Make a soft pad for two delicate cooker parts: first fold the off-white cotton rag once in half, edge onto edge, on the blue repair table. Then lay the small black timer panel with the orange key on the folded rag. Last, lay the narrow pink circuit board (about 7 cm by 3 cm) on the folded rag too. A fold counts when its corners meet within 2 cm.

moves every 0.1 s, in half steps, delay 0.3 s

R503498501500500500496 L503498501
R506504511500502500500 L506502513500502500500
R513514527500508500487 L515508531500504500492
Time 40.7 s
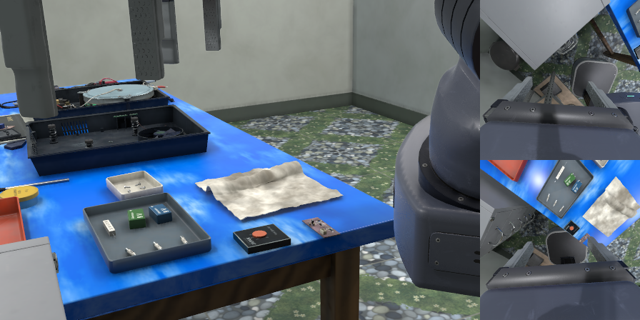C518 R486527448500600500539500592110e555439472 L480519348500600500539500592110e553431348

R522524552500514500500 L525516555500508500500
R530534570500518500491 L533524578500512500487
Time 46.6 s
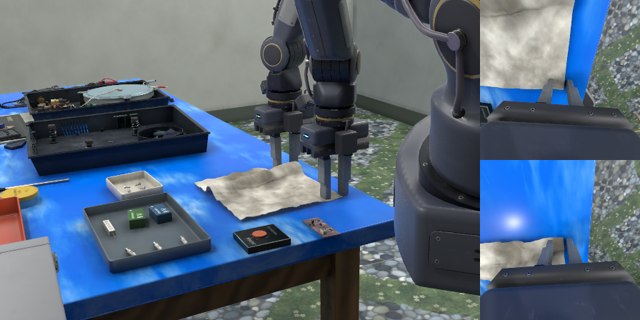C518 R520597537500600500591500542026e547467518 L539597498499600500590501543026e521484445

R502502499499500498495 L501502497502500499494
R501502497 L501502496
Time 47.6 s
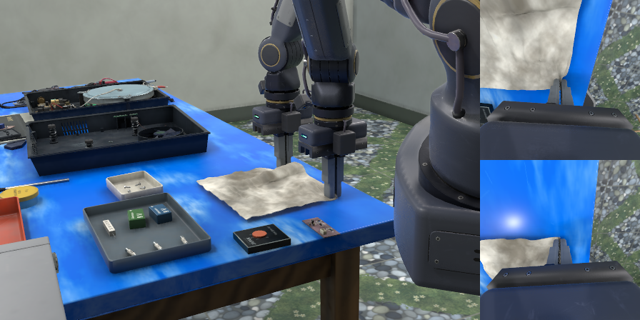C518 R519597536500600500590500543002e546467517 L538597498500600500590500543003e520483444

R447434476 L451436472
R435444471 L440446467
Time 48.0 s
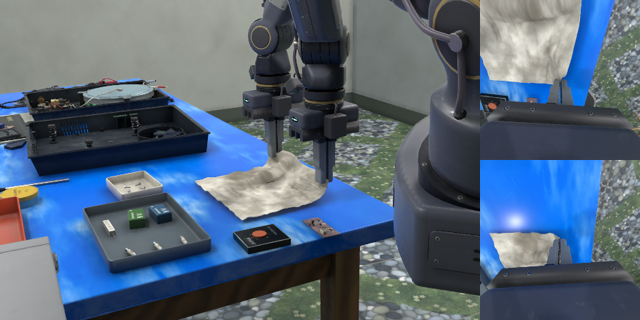C518 R513587534500600500590500543002e548461513 L533588495500600500590500543003e516477439

R425504466 L432504462
R430520469 L435520465
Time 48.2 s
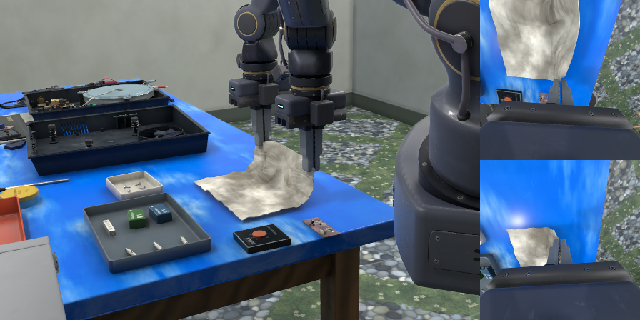C518 R506581531500600500590500543002e546459509 L526582492500600500590500543003e512473433

R440532474 L443532469
R448538477501500502500 L451536472
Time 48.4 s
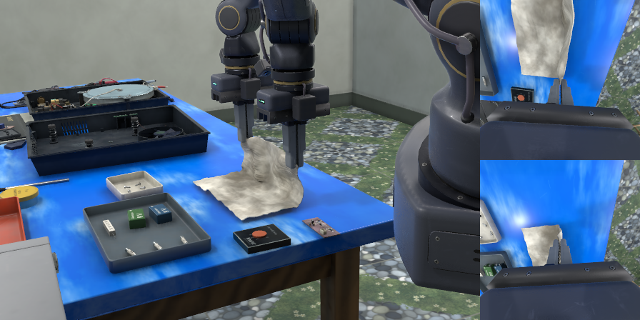C518 R498579528500600500590500543002e543460506 L519580488500600500590500543003e508471428

R458540481 L460540475
R465540484 L468540481
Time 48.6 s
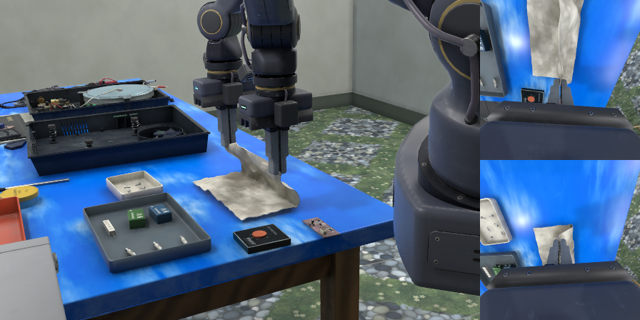C518 R491581525501600500590500543002e538464503 L512582484500600500590500543003e504471425

R472536486 L476536485
R482530491 L482526489
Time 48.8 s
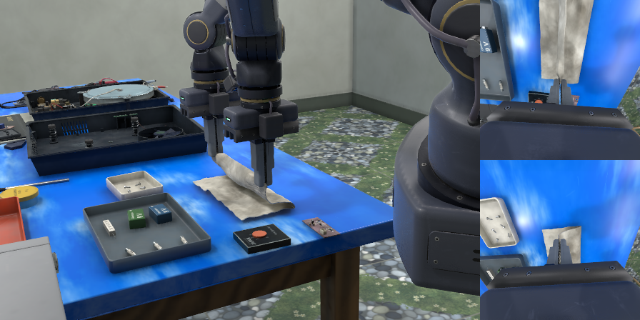C518 R485585522500600500590500543002e534469502 L506586481500600500590500543003e501474424

R490516495 L491516492
hold
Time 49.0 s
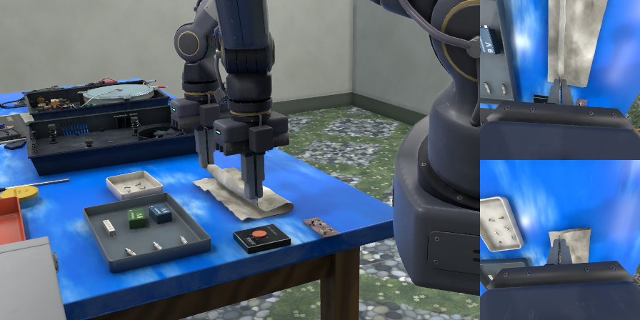C518 R481590521500600500590500543002e530473501 L503590479500600500590500543003e499476423

R501498497
hold
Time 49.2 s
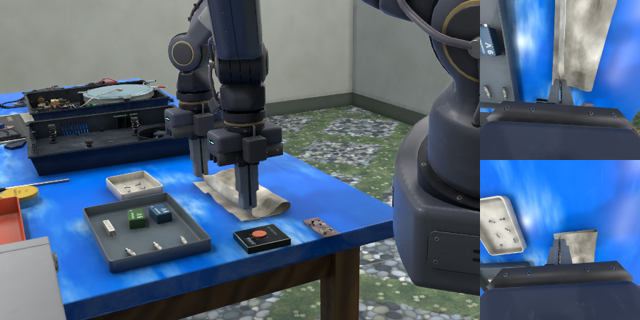C518 R478593520500600500590500543002e528477501 L501593478500600500590500543003e498479423

hold
R502498499500500500528 L500498500500500500527
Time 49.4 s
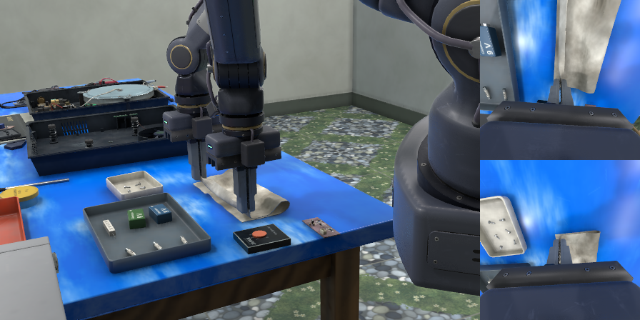C518 R478594520500600500590500543002e528477500 L500594478500600500590500543003e498479423

hold
hold
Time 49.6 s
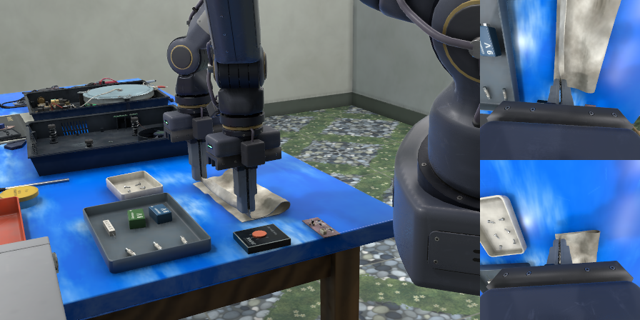C518 R478594519500600500590500543002e528477500 L500594478500600500590500543003e498479423

hold
hold
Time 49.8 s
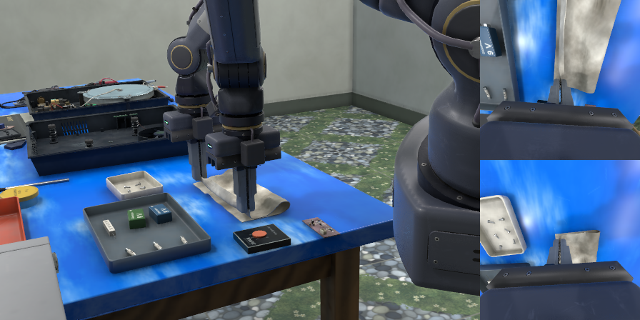C518 R478594519500600500590500543002e528477500 L500594478500600500590500543003e498479423

hold
hold
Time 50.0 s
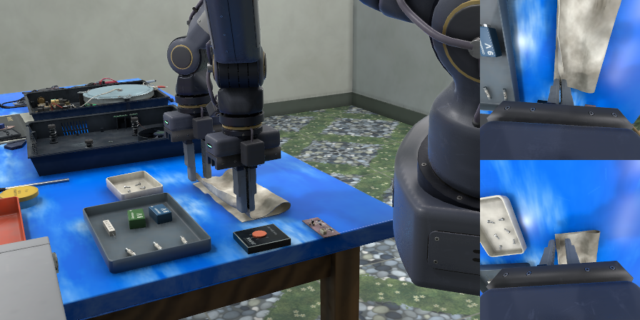C518 R478594519500600500590500543027e528477501 L500594478500600500590500543006e498479423

hold
hold
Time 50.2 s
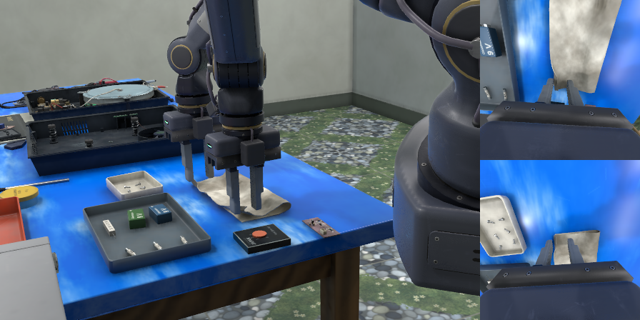C518 R478594519500600500590500543030e528477501 L500594478500600500590500543030e498479423

hold
R500480500 L501482497
R502458499500500500504 L503464495500500500508
R506432504 L506448479e499464471
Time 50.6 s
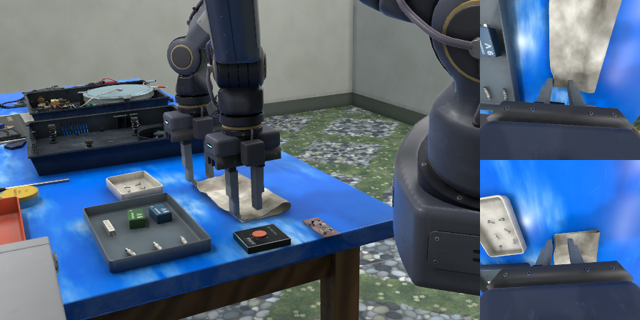C518 R478594519500600500590500543030e528477501 L500594478500600500590500543030e498479423

R513418514500500500519 L511446458500502500538e496454457
R525416532 L516466434500506500500
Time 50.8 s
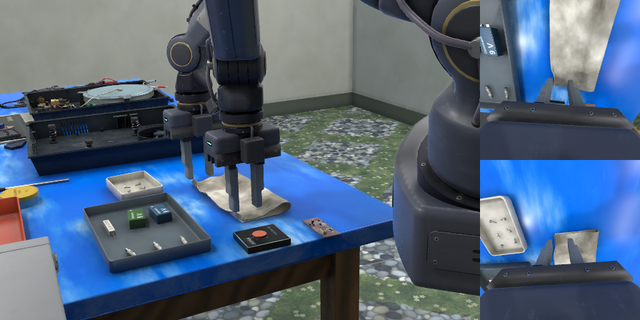C518 R478590520500600499590500543030e529475500 L500591478500600500590500543030e498476422

R540424550502500499531 L521494417500508500539
R551438565 L522522421500506500500
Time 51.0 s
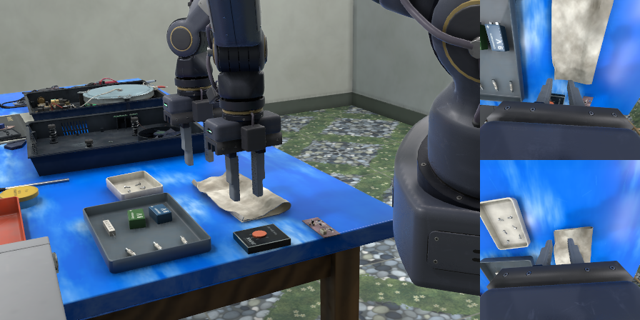C518 R479584521500600500590500543031e531472500 L501586475500600500590500543037e498474420

R555450570500500500523 L517536439500504500511
R557456574 L510538461
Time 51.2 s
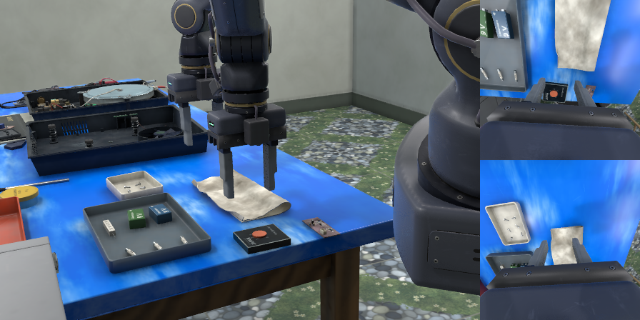C518 R482575525500600500590500543056e535466501 L503584467500600500591500540066e498469415

R557454574500500500521 L506532479
R555456570 L502518493
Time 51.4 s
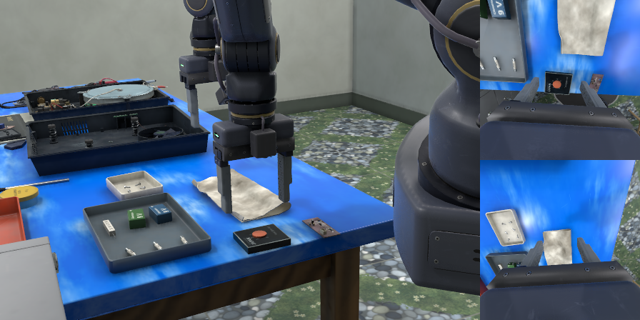C518 R487569532500600500590500543075e540461504 L505587460499600500592500539084e498466412

R551460563500500500509 L501506496
R538470549
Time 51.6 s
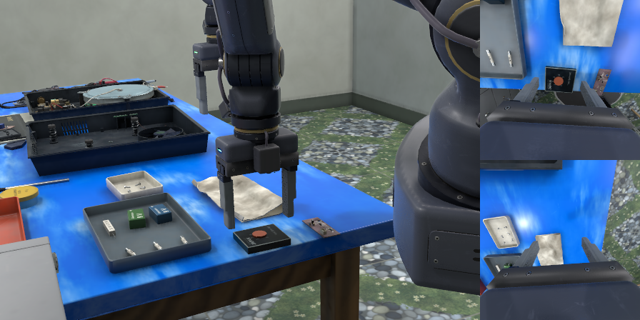C518 R493564540500600500590500543093e546458507 L505591456500600500592500538084e498467412

R525480532
R513488514
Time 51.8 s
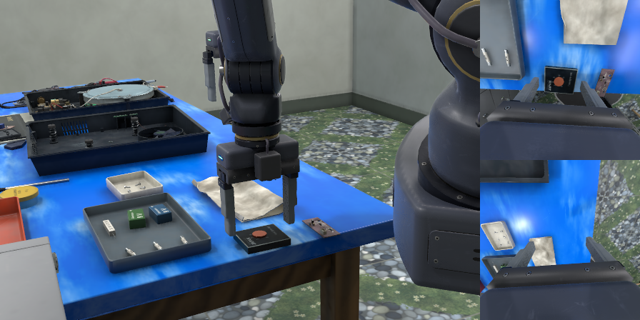C518 R499560547499600500590501543109e551456510 L506592456500600500592500538084e498468413

hold
hold
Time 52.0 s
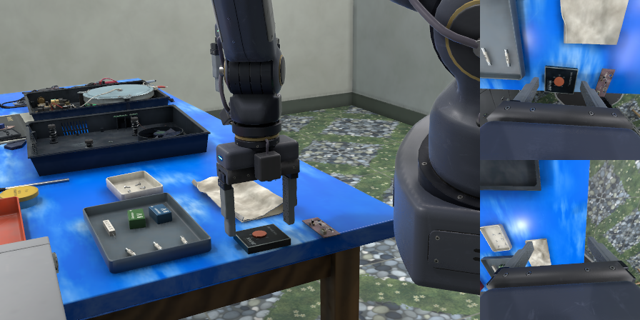C518 R503557552499600500590501543110e554454512 L506592456500600500592500538084e498468413

hold
L503506497500500500494
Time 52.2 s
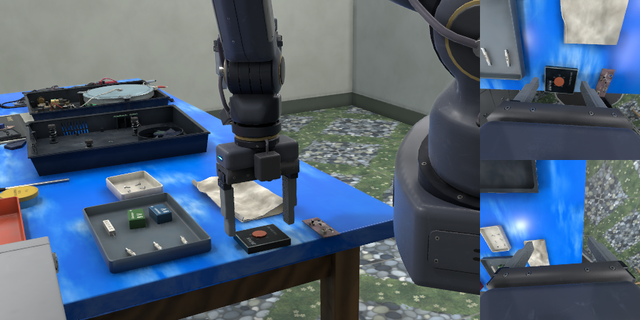C518 R504556554499600500590501543110e555454513 L505592456500600500592500538084e497468413

L504514494500500500492
L503520495
L501522497
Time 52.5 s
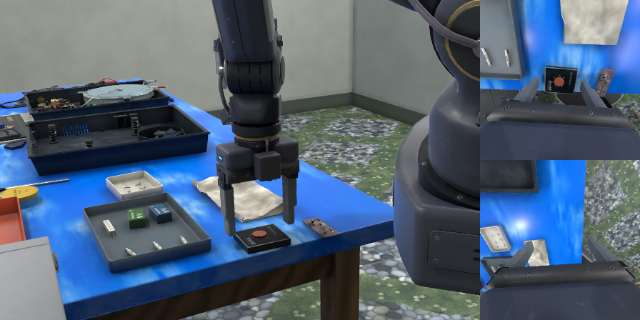C518 R504556554500600500590500543110e555454513 L506593456500600500592500538084e498468414

L501516497
hold
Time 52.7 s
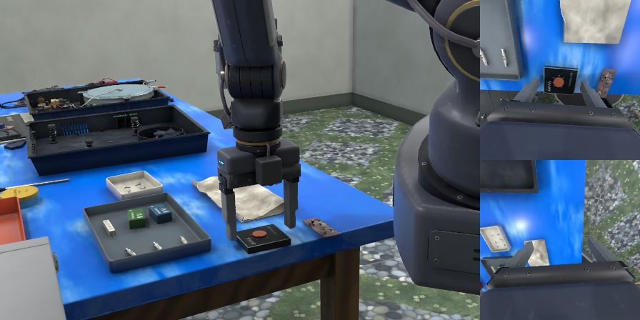C518 R504556554500600500590500543110e555454513 L506594455500600500592500538084e498469414

hold
hold
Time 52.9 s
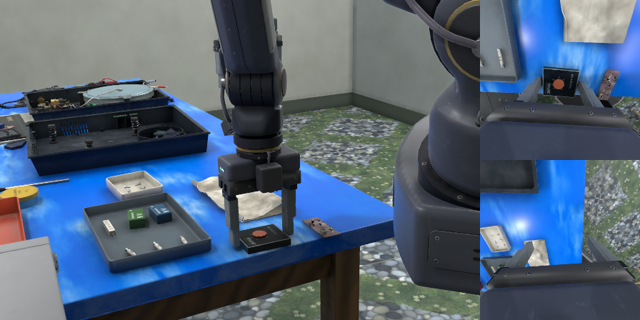C518 R504557553500600500590500543110e555454513 L506597455500600500592500538076e497471416

L500498500
hold
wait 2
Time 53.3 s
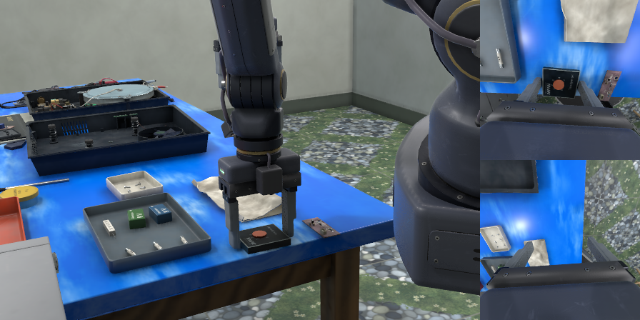C518 R504556553500600500590500543110e555454513 L506597455500600500592500538076e497471416

L501498497500500500497
hold
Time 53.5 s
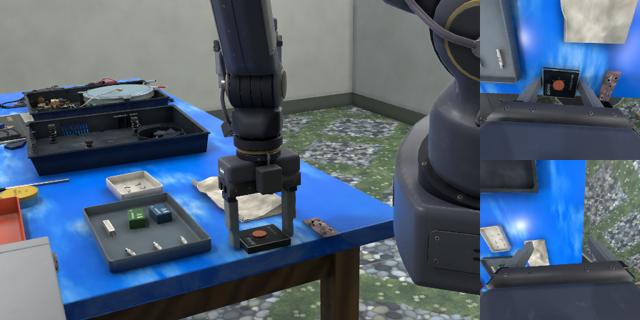C518 R504557553500600500590500543110e555454513 L506597455500600500592500538076e497471416

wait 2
L499500498500500500497
hold
L502500499500500500497
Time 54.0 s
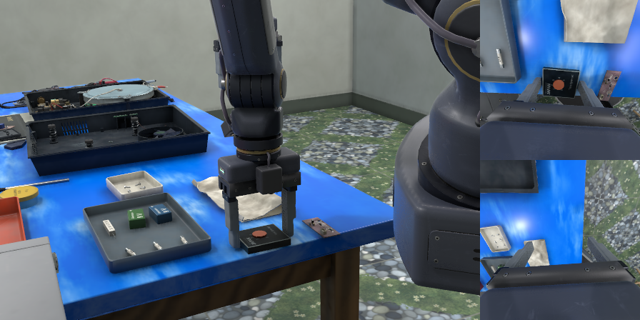C518 R504556553500600500590500543110e555454513 L506597455500600500592500538073e497471416

L502498499
L502498499500500500497
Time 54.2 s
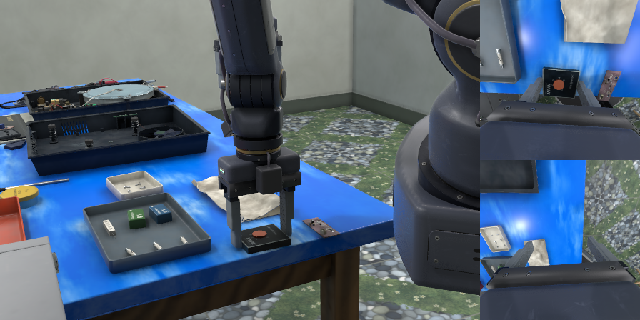C518 R504556553500600500590500543110e555454513 L506597455500600500592500538070e497471416

hold
L499500498500500500497
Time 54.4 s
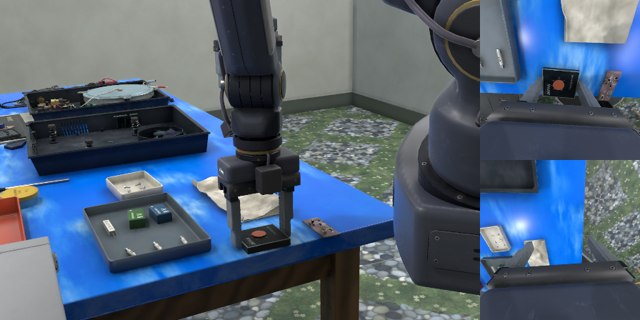C518 R504556553500600500590500543110e555454513 L506597455500600500592500538068e497471416

hold
L501498497
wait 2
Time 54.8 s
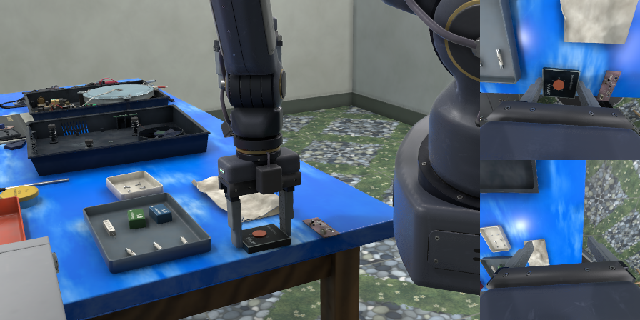C518 R504556553500600500590500543110e555454513 L506597455500600499592500538068e497471416

L500478500
L498456507
L493438528
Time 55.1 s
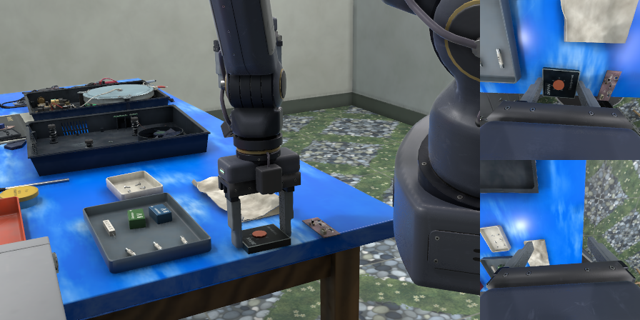C518 R504557553500600500590500543110e555454513 L506597455500600499592500538068e497471416

L487436555e499490485
L480456585502498499500e498516511
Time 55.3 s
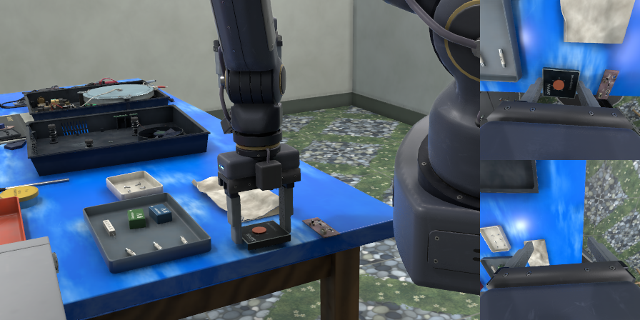C518 R504557553500600500590500543110e555454513 L506594456500600499592500538068e497470415

L475484601500496500500e499542540
L475498608500494500500e502556556
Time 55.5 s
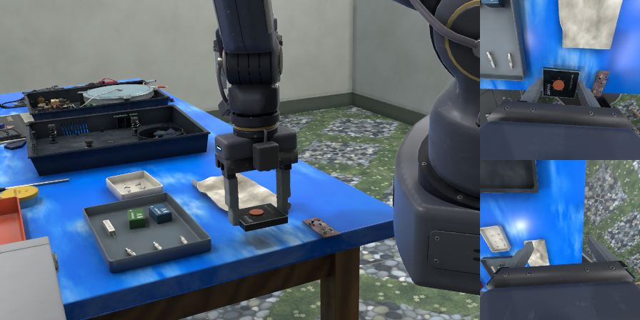C518 R504556553500600500590500543110e555454513 L504586462500600499592500538068e498467412

L473500608
L473500608503496501500
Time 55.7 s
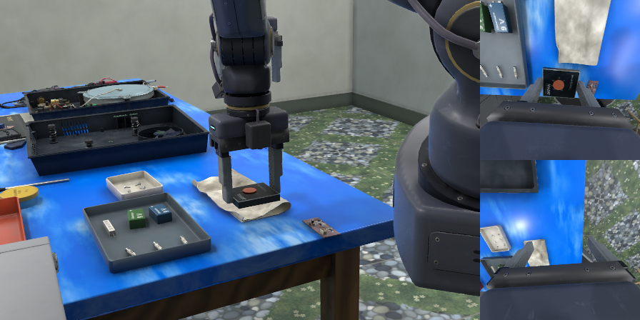C518 R504556553500600500590500543110e555454513 L502584469500600500592500539068e498468413

L473500606501496502500
L474510599501496502500
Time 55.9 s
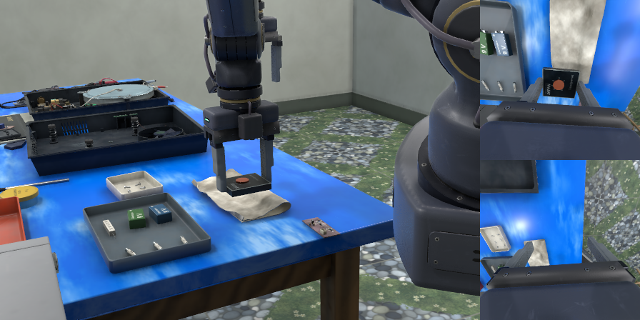C518 R504556554500600500590500543110e555454513 L499584481500600499591500541068e498474419

L478526585503496501500
L484542558
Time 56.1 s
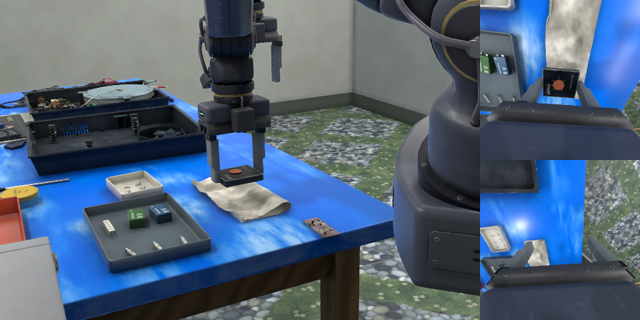C518 R504556553500600500590500543110e555454513 L496584493500600499591500542068e499480426

L491550530
L496544512
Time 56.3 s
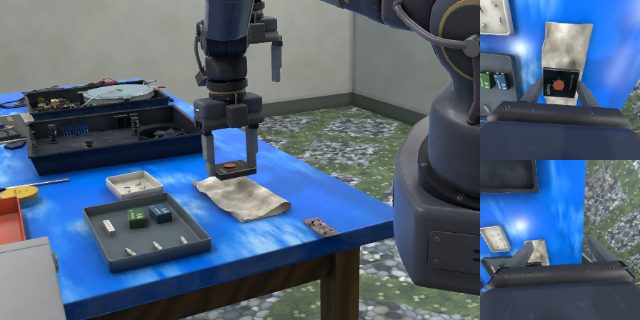C518 R504557554500600500590500543110e555454513 L493587506500600499590500544068e504493436

L499528503
L500514500
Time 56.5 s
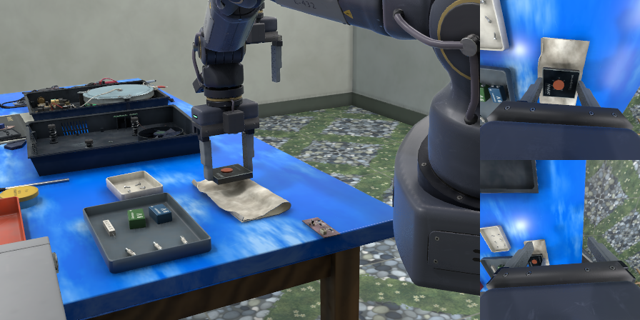C518 R504557554500600500590500543110e555454513 L492591509500600499590500544068e506497439

hold
hold
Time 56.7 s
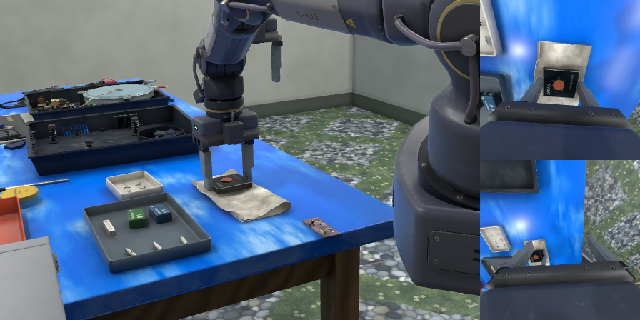C518 R504557553500600500590500543110e555454513 L492595510500600500590500544068e507502441

hold
hold
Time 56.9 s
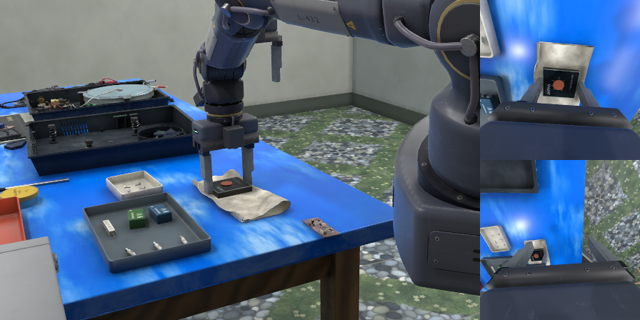C518 R504556553500600500590500543110e555454513 L492597510500600500590500544068e507503441

L501498497500500500514
hold
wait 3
